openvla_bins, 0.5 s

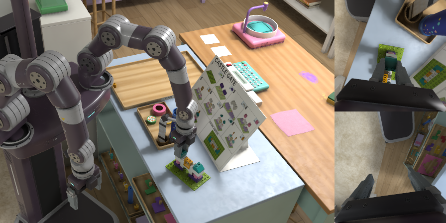R -271 277 1407, -7 73 68, 61 -50 61, 94. L 55 156 1662, -7 73 68, 71 -44 55, 31. Base. Camera 1325, 7 -73 -68

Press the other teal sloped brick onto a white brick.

129 128 128 128 128 128 255 129 120 120 128 128 128 0 128 128 128
